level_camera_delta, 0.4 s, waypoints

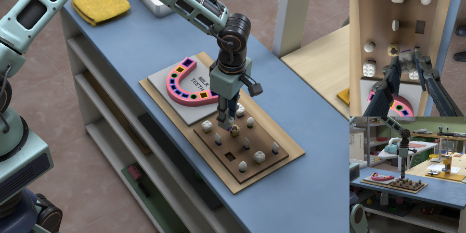R 113 1123 967, 0 100 0, -58 0 -82, 25. Base. Camera 1239, -1 76 65, 100 2 0

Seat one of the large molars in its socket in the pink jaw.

R488500582501450500475 B500500500
